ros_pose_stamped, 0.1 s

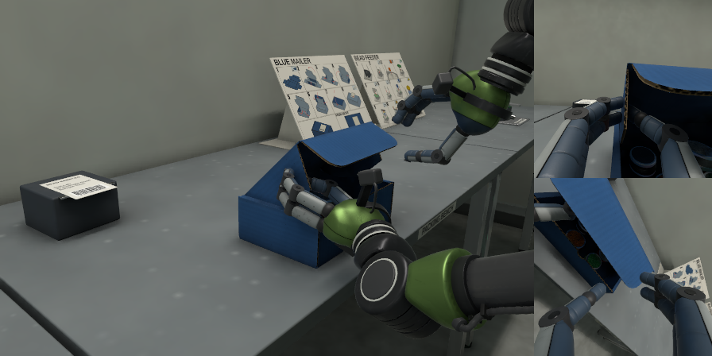R 461 -68 175, 82 -12 -56, 46 -44 77, 46, tips 0 -32 146, 12 31 147, -12 31 147. L 562 102 120, 96 -5 29, -4 -100 -3, 0, tips 0 8 143, 12 -5 144, -12 -6 144. Base. Camera 196 594 317, 61 -73 -30, -76 -65 1
right_pose: {position: {x: 0.4614, y: -0.0680, z: 0.1748}, orientation: {x: 0.763, y: 0.442, z: 0.368, w: 0.295}}
right_gripper: {position: 0.0460}
right_thumb: {thumb_x: 0.0000, thumb_y: -0.0320, thumb_z: 0.1457}
right_index: {index_x: 0.0115, index_y: 0.0311, index_z: 0.1469}
right_middle: {middle_x: -0.0115, middle_y: 0.0312, middle_z: 0.1468}
left_pose: {position: {x: 0.5621, y: 0.1018, z: 0.1195}, orientation: {x: 0.594, y: -0.025, z: 0.804, w: 0.006}}
left_gripper: {position: 0.0000}
left_thumb: {thumb_x: 0.0000, thumb_y: 0.0083, thumb_z: 0.1426}
left_index: {index_x: 0.0115, index_y: -0.0055, index_z: 0.1441}
left_middle: {middle_x: -0.0115, middle_y: -0.0060, middle_z: 0.1441}
base: {forward: 0.0000, left: 0.0000, turn_left: 0.000}

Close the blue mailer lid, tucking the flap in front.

right_pose: {position: {x: 0.4742, y: -0.0560, z: 0.1931}, orientation: {x: 0.725, y: 0.508, z: 0.425, w: 0.192}}
right_gripper: {position: 0.0461}
right_thumb: {thumb_x: 0.0000, thumb_y: -0.0316, thumb_z: 0.1458}
right_index: {index_x: 0.0115, index_y: 0.0308, index_z: 0.1468}
right_middle: {middle_x: -0.0115, middle_y: 0.0309, middle_z: 0.1468}
left_pose: {position: {x: 0.5624, y: 0.1017, z: 0.1185}, orientation: {x: 0.595, y: -0.027, z: 0.803, w: 0.005}}
left_thumb: {thumb_x: 0.0000, thumb_y: -0.0125, thumb_z: 0.1299}
left_index: {index_x: 0.0115, index_y: 0.0177, index_z: 0.1313}
left_middle: {middle_x: -0.0115, middle_y: 0.0041, middle_z: 0.1399}
base: {forward: -0.0001, left: 0.0000, turn_left: 0.000}
